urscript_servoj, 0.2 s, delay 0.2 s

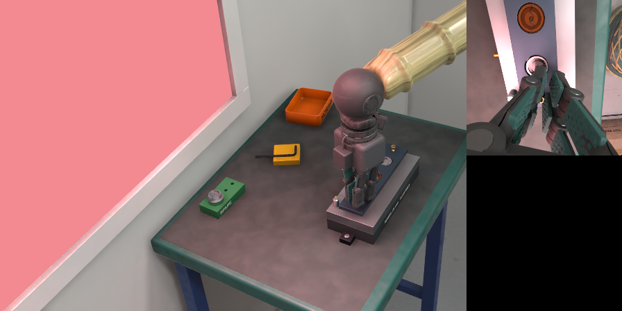R joints 123 19 69 100 119 78 -7, 679 75 890, 0 -1 -100, -98 19 0, 8. Torso joints 402. Camera 119 808 1746, 61 -48 -62, -69 -71 -13
servoj([2.1388, 0.3348, 1.2074, 1.7443, 2.0787, 1.3602, -0.1261])
rq_move(238)
set_torso([0.402])

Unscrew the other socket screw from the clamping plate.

servoj([2.0407, 0.3525, 1.3186, 1.7164, 1.9916, 1.4406, -0.9384])
rq_move(255)
